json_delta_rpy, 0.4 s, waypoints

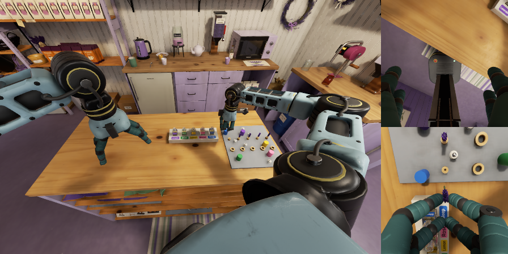R 411 -460 120, 0 0 -100, -85 52 0, 4, tips 19 -9 131, 19 12 131, -19 7 130, -19 -6 130. L 408 8 313, 0 0 -100, 0 -100 0, 112, tips 19 66 131, 19 -66 131, -19 -66 131, -19 66 131. Head -33 47. Camera 111 -38 636, 57 -37 -73, -54 -84 0

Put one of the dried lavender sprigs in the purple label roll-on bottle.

{"right": {"position": {"x": 100.9, "y": 129.5, "z": 44.2}, "rotation": {"roll": 1.4, "pitch": 0.7, "yaw": 0.5}, "grip": 0.00, "thumb": {"thumb_x": 0.0, "thumb_y": 4.6, "thumb_z": -2.0}, "index": {"index_x": 0.0, "index_y": -7.7, "index_z": -3.1}, "middle": {"middle_x": 0.0, "middle_y": -4.9, "middle_z": -1.9}, "ring": {"ring_x": 0.0, "ring_y": 5.1, "ring_z": -2.5}}, "left": {"position": {"x": 0.7, "y": 0.1, "z": -0.3}, "rotation": {"roll": 0.0, "pitch": 0.0, "yaw": 0.1}}}
